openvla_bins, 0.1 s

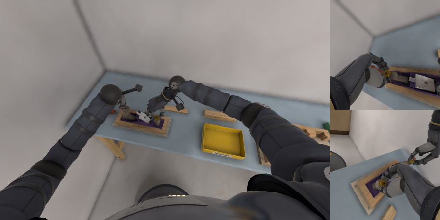R -43 37 699, 1 58 81, -97 21 -14, 17, tips 15 30 124, 24 63 125, 6 63 125, -10 41 57, -22 41 52. L -213 -25 679, 1 57 82, 39 75 -53, 18, tips 15 -29 124, 24 -62 125, 6 -62 125, -10 -41 57, -21 -40 52. Base. Head -9 55. Camera 679, 0 -58 -82

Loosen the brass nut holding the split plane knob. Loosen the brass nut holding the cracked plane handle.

128 128 128 127 104 97 7 128 126 128 128 128 128 128 128 128 128 128 128 128 128 128 129 129 128 129 105 96 9 128 129 128 128 128 128 127 127 128 128 128 128 128 128 128 128 128 128 128 128
